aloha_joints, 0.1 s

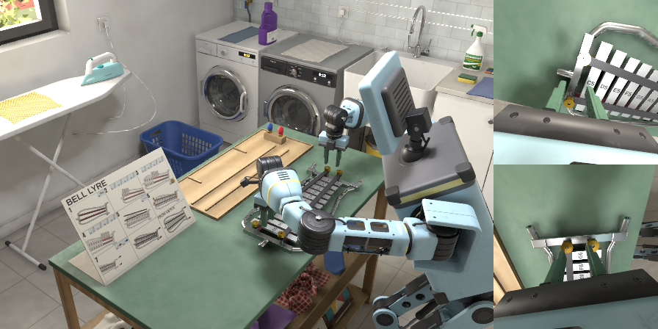R joints 94 85 -53 131 -83 101 -26, 355 -385 94, -2 0 -100, -95 31 2, 37. L joints 122 14 -84 77 -89 97 41, 562 44 97, 0 0 -100, -38 -92 0, 37. Torso joints 380. Base. Camera 408 1421 1145, 14 -85 -51, -99 -16 0
[2.122, 0.243, -1.470, 1.349, -1.557, 1.689, 0.717, 0.34, 1.642, 1.475, -0.930, 2.279, -1.451, 1.764, -0.449, 0.34, 0.380, 0.000, 0.000, 0.000]

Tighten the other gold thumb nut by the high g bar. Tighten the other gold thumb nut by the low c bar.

[2.115, 0.281, -1.463, 1.413, -1.549, 1.688, 1.214, 0.34, 1.619, 1.488, -0.905, 2.304, -1.444, 1.753, -0.925, 0.34, 0.380, 0.000, 0.000, 0.000]
